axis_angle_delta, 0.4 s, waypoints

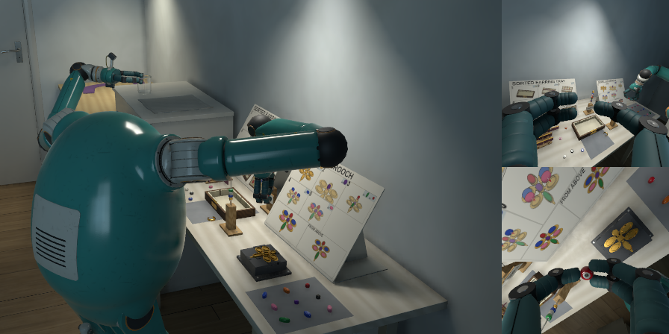R 355 -233 180, 18 1 -98, -94 -31 -17, 10, tips 0 -15 130, 12 12 130, -12 13 130. L 471 410 436, 47 -88 -8, -88 -47 11, 21, tips 0 20 129, 12 -18 130, -12 -18 130. Base. Camera -928 -1116 846, 76 56 -34, 60 -80 2

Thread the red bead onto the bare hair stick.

right position: 2.4 8.8 3.0; rotation: 0.55 -0.83 0.08 5.7; gripper: 0.8; thumb: 0.0 0.1 0.0; index: 0.0 -0.1 0.0; middle: 0.0 -0.1 0.0
left position: 0.0 0.0 0.0; gripper: 2.1; thumb: 0.0 0.0 0.0; index: 0.0 0.0 0.0; middle: 0.0 0.0 0.0
base: 0.0 0.0 0.0
